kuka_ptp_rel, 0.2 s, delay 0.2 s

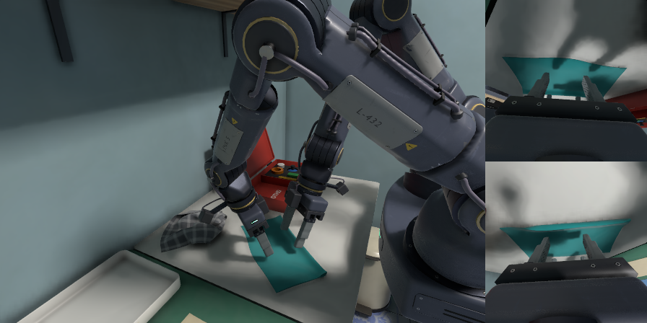R joints -49 57 -12 115 -50 4 43, 371 89 36, 23 25 -94, -73 68 0, 66. L joints 10 48 10 100 -18 47 -119, 426 149 36, -23 -26 -94, 73 -68 0, 66. Torso joints 537. Base. Camera 190 631 451, 47 -81 -36, -87 -49 -4

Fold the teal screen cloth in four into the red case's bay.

R: PTP_REL {A1 -0.37, A2 0.85, A3 -0.54, A4 -0.23, A5 0.28, A6 -0.74, A7 0.07}
L: PTP_REL {A1 0.07, A2 0.46, A3 -0.08, A4 -0.21, A5 -0.11, A6 -0.24, A7 -0.04}
